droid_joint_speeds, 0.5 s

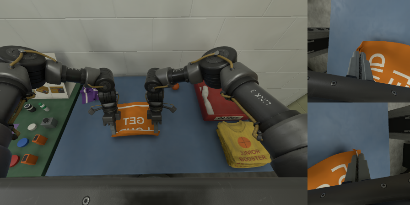R joints 83 -4 -117 77 -67 28 -100, 390 -13 885, -50 -1 -87, -87 -3 50, 2. L joints 85 24 -120 97 -68 21 73, 383 208 886, -50 -1 -87, 87 3 -50, 3. Torso joints 824. Base. Head 0 54. Camera 123 0 1510, 58 0 -81, 0 -100 0

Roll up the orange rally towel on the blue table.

[-0.15, 0.00, -0.02, 0.04, 0.02, 0.00, 0.04, 0.98, -0.13, 0.00, -0.06, 0.04, 0.08, 0.00, 0.04, 0.99, -0.003, 0.000, 0.000, 0.000, 0.00, 0.00]
